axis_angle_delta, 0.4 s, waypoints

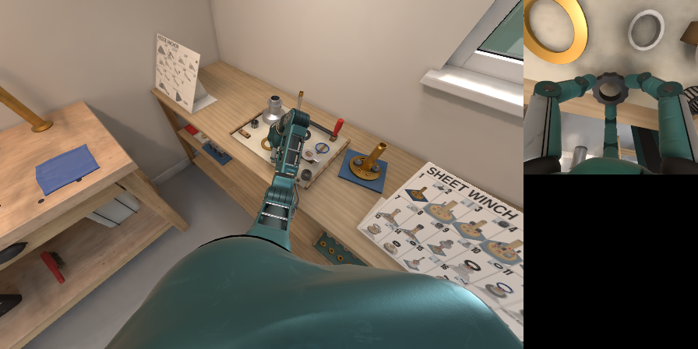R 554 -262 47, 0 0 -100, -97 -25 0, 45, tips 0 -30 152, 26 15 152, -27 16 152. Base. Camera 97 -24 640, 53 -19 -83, -33 -94 0

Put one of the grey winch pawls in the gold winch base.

position: 0.1 -0.1 -1.9; rotation: 0.60 -0.32 0.74 0.7; gripper: 3.0; thumb: 0.0 1.2 -0.4; index: -1.5 -0.9 -0.6; middle: 1.6 -0.9 -0.6
base: 0.0 0.0 0.0
